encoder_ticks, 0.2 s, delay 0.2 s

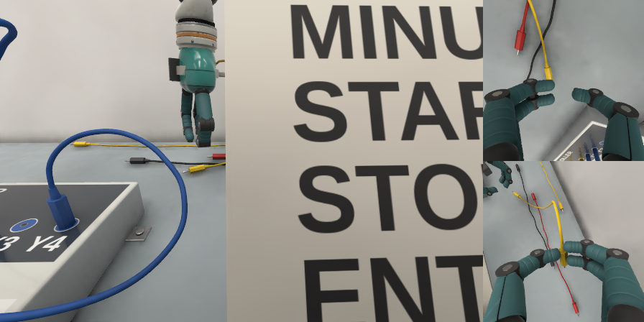R joints 117 65 -91 58 135 -71 30, 670 -229 1005, 17 52 -84, 95 -32 0, 5, tips 0 -13 130, 12 8 130, -12 12 131. L joints 124 42 -105 84 111 -72 83, 535 75 868, -5 6 -100, -92 -38 2, 23, tips 0 20 129, 12 -20 131, -12 -20 131. Torso joints 415. Base. Head 0 23. Camera 193 0 981, 92 0 -39, 0 -100 0
3375,2787,1009,2708,3585,1244,2394,5,0,-13,130,12,8,130,-12,12,131,3459,2531,855,3001,3311,1226,2990,23,0,20,129,12,-20,131,-12,-20,131,415,0,0,2048,2048,2309

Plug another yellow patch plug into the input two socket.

3375,2787,1009,2710,3585,1245,2395,0,0,7,116,12,-6,120,-12,-6,120,3385,2364,842,2698,3329,1134,2952,24,0,21,130,12,-20,131,-12,-20,131,415,0,0,2048,2049,2309
